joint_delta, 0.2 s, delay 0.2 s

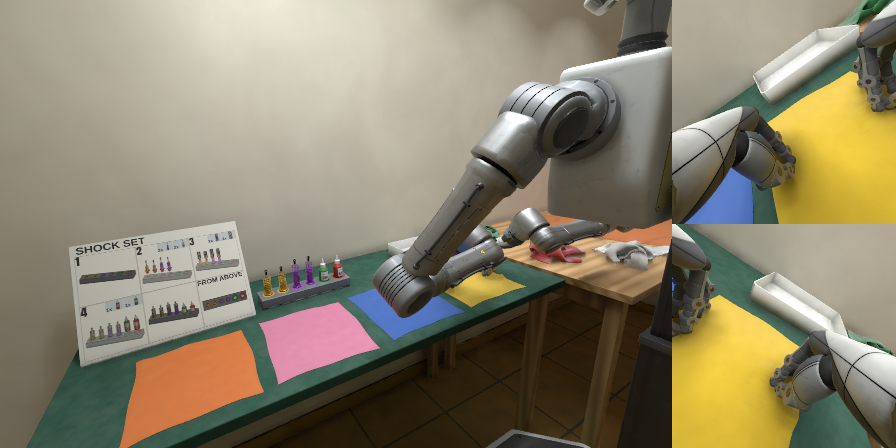R joints 18 42 -76 126 -11 -83 92, 413 -121 16, 1 9 -100, 100 -7 1, 4, tips 18 47 131, 28 51 135, 7 85 134, -11 65 132. L joints 20 33 -75 122 -9 -82 83, 425 51 16, 0 -9 -100, -100 7 -1, 12, tips 17 -40 133, 24 -50 134, 6 -87 135, -12 -63 132. Torso joints 795. Base. Camera -237 790 482, 87 -43 -25, -46 -89 -6

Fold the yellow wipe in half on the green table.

R499500500500504502500507t499495504i497500500m500503501r500491500 L499500500499501501500488t502477491i496514494m500509499r500500500 B500500500
